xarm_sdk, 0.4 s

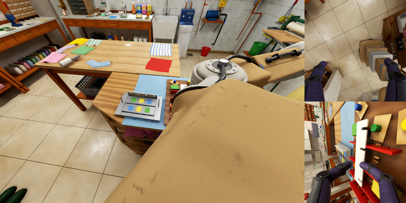R 60 -623 97, 81 32 -50, -46 -18 -87, 17, tips 0 -17 146, 0 17 146. L 330 335 340, 0 0 -100, 0 -100 0, 126, tips 0 75 146, 0 -74 147. Base. Head -60 50. Camera 52 -68 565, 32 -55 -77, -87 -50 0
right.set_servo_cartesian([59.8, -622.9, 97.4, -119.9, 0.0, -68.4])
right.set_gripper_position(117)
right.move_thumb(0.0, -16.6, 145.6)
right.move_index(0.0, 17.4, 145.9)
left.set_servo_cartesian([329.8, 335.2, 339.9, -180.0, 0.1, 0.1])
left.set_gripper_position(850)
left.move_thumb(0.0, 74.6, 146.0)
left.move_index(0.0, -74.1, 146.5)
base.move(0.0, 0.0, 0.0)
head.move(-59.9, 50.1)

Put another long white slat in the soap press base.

right.set_servo_cartesian([56.9, -625.1, 80.6, -120.1, 0.0, -68.4])
right.set_gripper_position(128)
right.move_thumb(0.0, -17.9, 146.4)
right.move_index(0.0, 17.9, 146.6)
left.set_servo_cartesian([329.7, 335.2, 339.9, -180.0, 0.0, 0.1])
base.move(0.1, 0.0, 0.0)
